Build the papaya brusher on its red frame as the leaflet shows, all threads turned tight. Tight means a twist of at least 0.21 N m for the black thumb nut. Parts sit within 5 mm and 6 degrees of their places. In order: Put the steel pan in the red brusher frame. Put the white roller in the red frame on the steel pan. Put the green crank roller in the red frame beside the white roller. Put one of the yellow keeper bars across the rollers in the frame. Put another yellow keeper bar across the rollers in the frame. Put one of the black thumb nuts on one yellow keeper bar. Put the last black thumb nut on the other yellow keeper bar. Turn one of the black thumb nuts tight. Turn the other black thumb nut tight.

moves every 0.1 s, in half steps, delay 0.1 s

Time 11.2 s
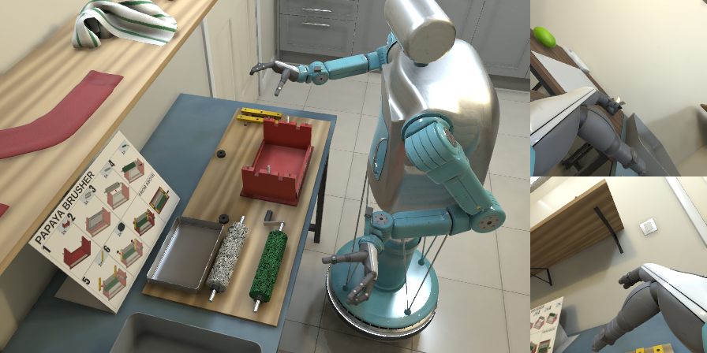C546 R498731590433521429430452553096t515488623i521606624m504606625e619730623 L542744394408496460460502592096t515512623i521394624m504394625e646743443

R462482480553494481500e455498504
R476488490560488481500e457490507
R493496500567482481500e465484512
R509500506571474481500e468480514
R523496509573466482500e471478515
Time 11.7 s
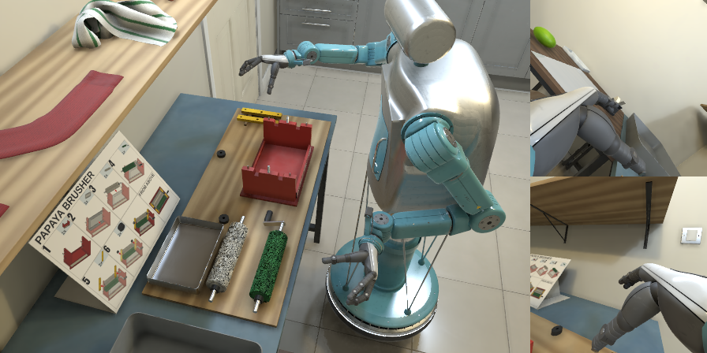C546 R492730588446566447418446516096t515488623i521606624m504606625e607728625 L542744394408496460460502592096t515512623i521394624m504394625e646743443

R534492508570458486500e473474513
R546488508567452491500e477474513
R553482508563446494500e479476512
R557480510557444495500e478476510
R558478511551442497500e481476511
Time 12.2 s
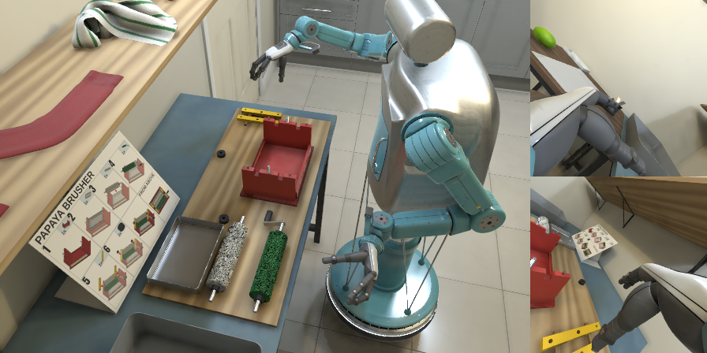C546 R504727591469593481421463451096t515488623i521606624m504606625e601722629 L542744394408496460460502592096t515512623i521394624m504394625e646743443

R558476514547444498500e482478510
R553476515542446501500e486480507
R548478514534450501500e487482506
R542482513527458501500e492484506
R535486513522466500500e493488504
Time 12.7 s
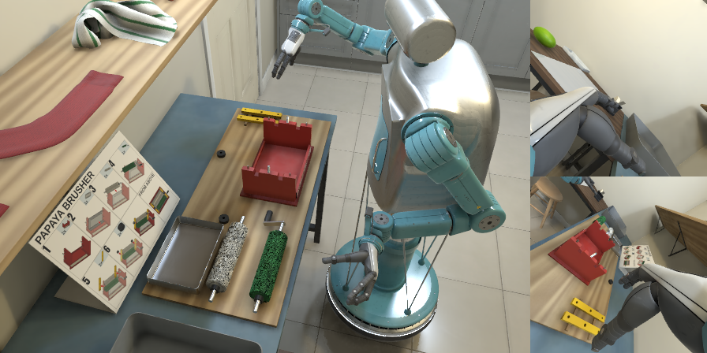C546 R519721595472596503456490411096t515488623i521606624m504606625e597717631 L542744394408496460460502592096t515512623i521394624m504394625e646742443

R526488509516474502500e495490503
R516492506510482501500e497494502
hold
R501500502502498499500
hold
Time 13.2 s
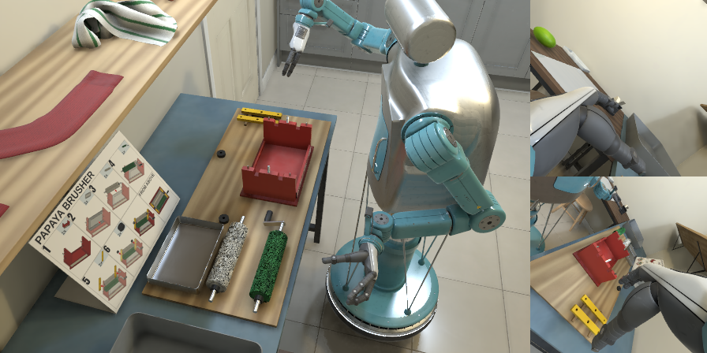C546 R524719597470595508473500404096t515488623i521606624m504606625e596714632 L542744394408496460460502592096t515512623i521394624m504394625e646742443

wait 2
L498500501
L491498501496504501500
L477492506491510501500
L461484510485518503500e486512483
L445478515479524502500e479516476
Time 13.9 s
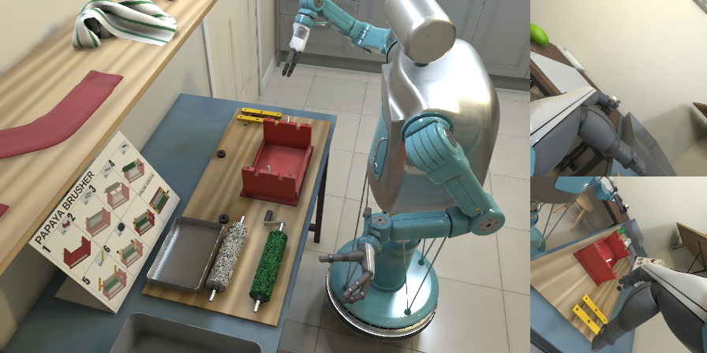C546 R524719597470595509473500404096t515488623i521606624m504606625e595714632 L539743395407494465465506593096t515512623i521394624m504394625e645743441

L434474523472530502500e471518464
L422472531467538501500e464518454
L411474536461542500500e456518445
L404478543455546494500e446518438
L397488548451548487500e438516433
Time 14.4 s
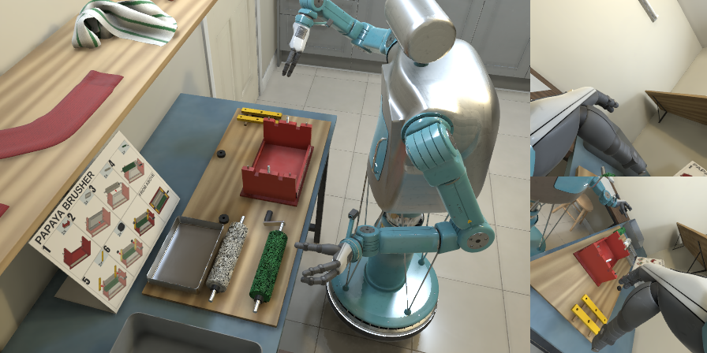C546 R524719597470595509473500404096t515488623i521606624m504606625e595714632 L518736404401488500495535594096t515512623i521394624m504394625e636748432

L391500547447546482500e427514431
L387514540444542475500e415510432
L383530530444536468500e405506438
L382540522449528464500e397504451
L385544519458522463500
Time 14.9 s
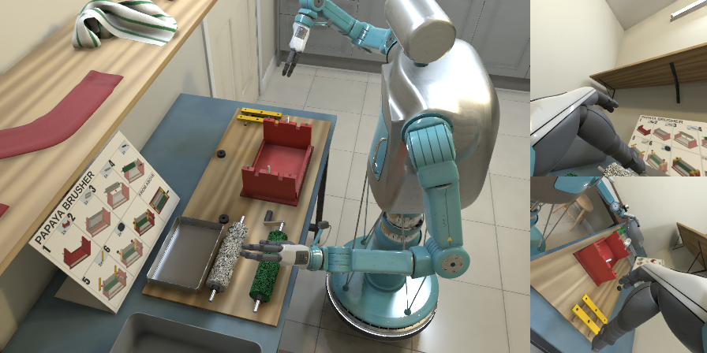C546 R524719597470595509473500404096t515488623i521606624m504606625e595714632 L488740416409518536538570561096t515512623i521394624m504394625e615751414

L390544526468518464500
L396540539477518465500
L399536551480518467500e390496512
L405530559480520467500e390488516
L411532565479522466500
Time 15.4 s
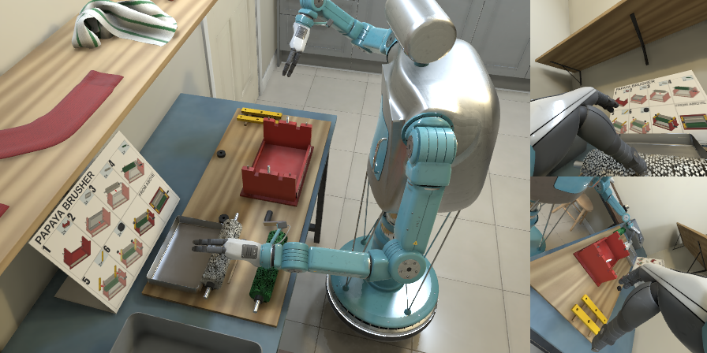C546 R524719597470595509473500404096t515488623i521606624m504606625e595714632 L461752426427555542568565533096t517513623i521394624m504394625e586751411

L419514562478522467500e392472522
L431508559475522466500e397464523
L438512559475522466500e401456525
L444508552474522469500e409450525
L455498545474520472500t504498501e419446526
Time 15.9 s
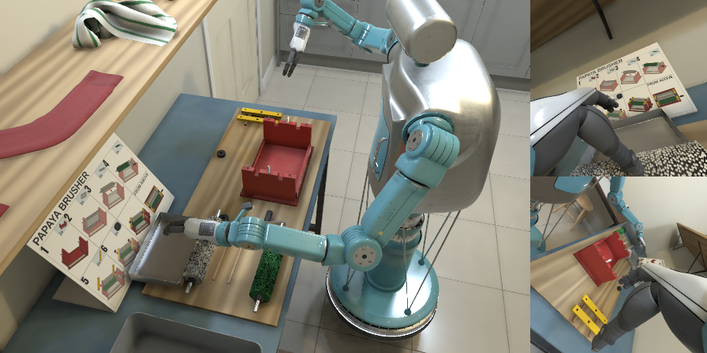C546 R524719597470595509473500404096t515488623i521606624m504606625e595714632 L444753439458582538590544505096t511515622i521394624m504394625e558742415

L466482532473518475500t505497502e428442522
L477462516474516476500t504497501e435436517
L485454503474514476500t501499500e443432512
L491452494475512478500
L498450489478510478500t499500500
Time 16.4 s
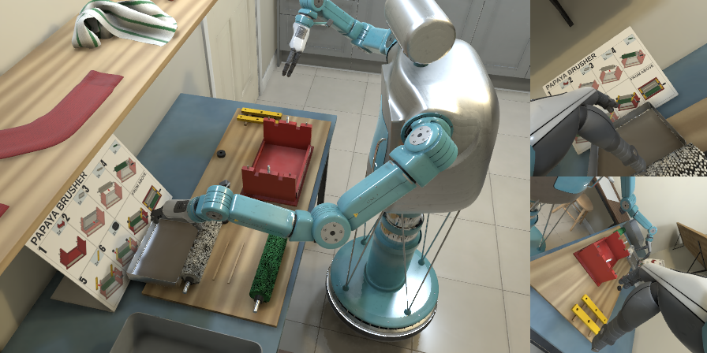C546 R524719597470595509473500404096t515488623i521606624m504606625e595714632 L437747444485597521597519482096t516512623i521394624m504394625e538725420

L503448486481508479500
L505448482482506481500
L508450480483504482500
L511456481484504484500
L510460483487502487500
